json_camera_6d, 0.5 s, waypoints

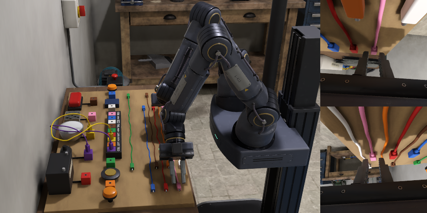R 13 -10 1818, -7 19 98, -100 4 -8, 21. L 60 239 1368, 7 93 -36, 100 -4 8, 21. Camera 913, 0 -88 -48
{"right": {"position": [0.013, -0.010, 1.818], "rotation": [0.052, 0.980, -0.190, -0.996, 0.039, -0.075], "gripper": 0.021}, "left": {"position": [0.060, 0.239, 1.368], "rotation": [-0.062, 0.362, 0.930, 0.996, -0.044, 0.083], "gripper": 0.021}}

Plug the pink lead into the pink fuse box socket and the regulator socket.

{"right": {"position": [0.014, -0.004, 1.821], "rotation": [0.052, 0.980, -0.192, -0.996, 0.038, -0.075], "gripper": 0.021}, "left": {"position": [0.060, 0.245, 1.372], "rotation": [-0.062, 0.361, 0.931, 0.996, -0.043, 0.083], "gripper": 0.021}}
